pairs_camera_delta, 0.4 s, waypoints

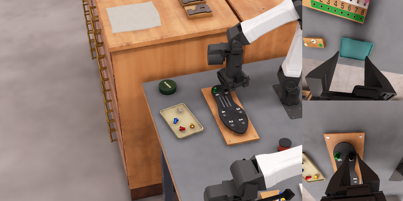R 282 -55 1891, 5 75 66, 92 -29 26, 25. L 275 350 1341, 5 73 69, 20 67 -72, 75. Camera 2048, -6 -75 -66

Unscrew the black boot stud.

R: position x=+3 y=+0 z=+0 rotation rx=+0.9 ry=+12.0 rz=+10.1 grip=-1 | L: position x=+0 y=+0 z=+0
